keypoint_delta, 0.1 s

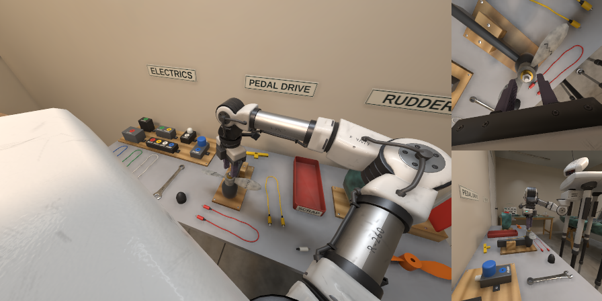R 16 433 409, 1 100 -1, 51 -1 -86, 38. Base. Camera 602, 0 64 77, 100 0 0

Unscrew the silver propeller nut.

R500501500502500501499500499 B500500500
